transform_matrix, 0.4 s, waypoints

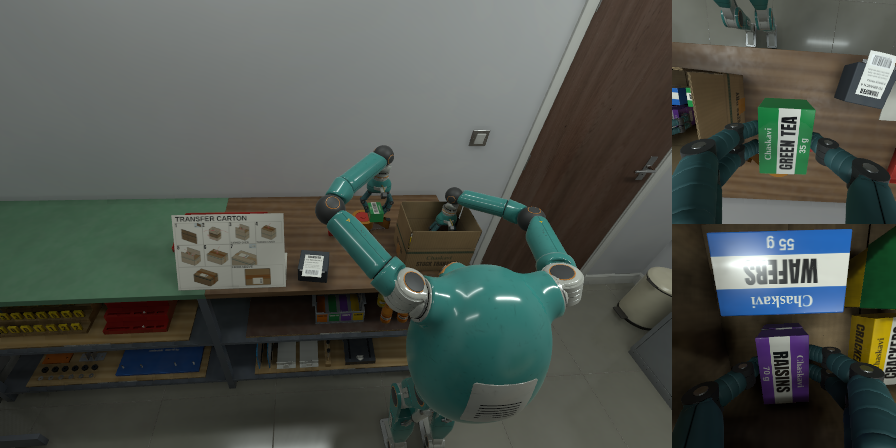R 546 -104 54, -1 1 -100, 1 100 1, 41, tips 0 -29 145, 12 29 146, -12 29 147. L 471 237 291, -1 0 -100, 0 100 0, 47, tips 0 33 146, 12 -31 146, -12 -31 146. Base. Camera -572 515 1135, 75 -9 -66, -9 -100 4
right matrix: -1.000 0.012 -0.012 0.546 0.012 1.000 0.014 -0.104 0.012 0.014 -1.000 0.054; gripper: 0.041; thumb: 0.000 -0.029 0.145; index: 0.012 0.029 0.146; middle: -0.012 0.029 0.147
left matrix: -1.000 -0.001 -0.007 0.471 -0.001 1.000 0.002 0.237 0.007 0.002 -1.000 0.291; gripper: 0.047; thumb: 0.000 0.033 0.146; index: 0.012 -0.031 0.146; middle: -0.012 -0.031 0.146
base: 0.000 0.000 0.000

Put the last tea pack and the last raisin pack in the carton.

right matrix: -1.000 0.018 -0.010 0.546 0.017 1.000 0.016 -0.104 0.010 0.016 -1.000 0.055; gripper: 0.052; thumb: 0.000 -0.035 0.146; index: 0.012 0.035 0.146; middle: -0.012 0.035 0.147
left matrix: -1.000 -0.001 -0.003 0.470 -0.001 1.000 -0.003 0.236 0.003 -0.003 -1.000 0.291; gripper: 0.032; thumb: 0.000 0.022 0.143; index: 0.012 -0.022 0.144; middle: -0.012 -0.024 0.145
